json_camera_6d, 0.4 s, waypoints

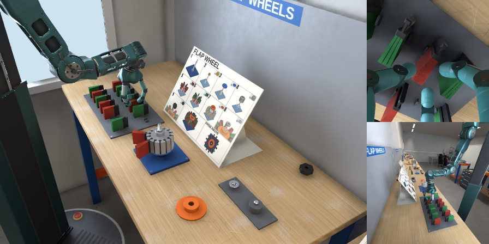R -211 -93 1389, 0 83 56, 55 47 -69, 35, tips 0 -26 152, 23 13 152, -22 13 152. Base. Camera 765, 0 -83 -56
{"arm": {"position": [-0.211, -0.093, 1.389], "rotation": [0.833, -0.312, 0.456, 0.553, 0.466, -0.691], "gripper": 0.035, "thumb": [0.000, -0.026, 0.152], "index": [0.023, 0.013, 0.152], "middle": [-0.022, 0.013, 0.152]}, "base": [0.000, 0.000, 0.000]}

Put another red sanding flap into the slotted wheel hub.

{"arm": {"position": [-0.211, -0.087, 1.393], "rotation": [0.833, -0.313, 0.456, 0.553, 0.466, -0.690], "gripper": 0.023, "thumb": [0.000, -0.020, 0.152], "index": [0.017, 0.010, 0.152], "middle": [-0.016, 0.009, 0.152]}, "base": [0.000, 0.000, 0.000]}
